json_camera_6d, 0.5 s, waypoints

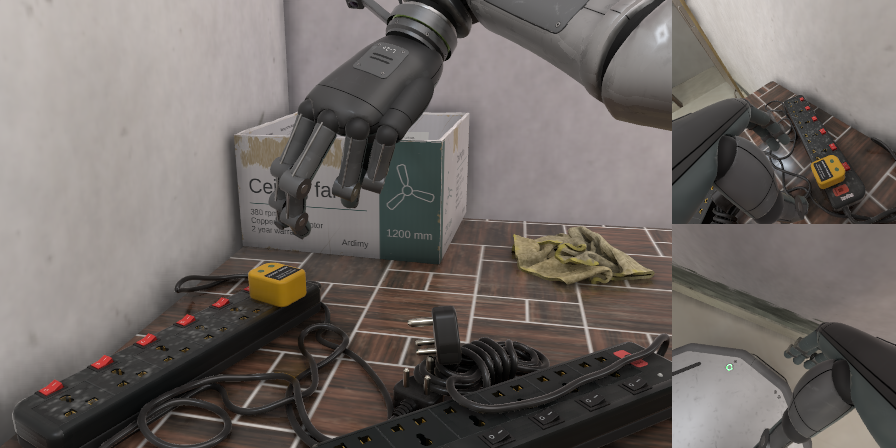R 1062 363 724, -42 89 -18, 23 30 93, 114, tips 18 -13 147, 25 124 148, 5 125 149, -15 125 145, -33 123 122. L -11 -19 582, -20 87 45, 57 -26 78, 72, tips 18 -11 148, 28 -101 149, 8 -101 149, -12 -48 78, -25 -47 71. Camera 1048, -3 -95 -30
{"right": {"position": [1.062, 0.363, 0.724], "rotation": [-0.877, -0.346, 0.333, 0.233, 0.300, 0.925], "gripper": 0.114, "thumb": [0.018, -0.013, 0.147], "index": [0.025, 0.124, 0.148], "middle": [0.005, 0.125, 0.149], "ring": [-0.015, 0.125, 0.145], "little": [-0.033, 0.123, 0.122]}, "left": {"position": [-0.011, -0.019, 0.582], "rotation": [-0.794, -0.414, 0.445, 0.572, -0.263, 0.777], "gripper": 0.072, "thumb": [0.018, -0.011, 0.148], "index": [0.028, -0.101, 0.149], "middle": [0.008, -0.101, 0.149], "ring": [-0.012, -0.048, 0.078], "little": [-0.025, -0.047, 0.071]}}

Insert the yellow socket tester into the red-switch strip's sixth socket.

{"done": true}
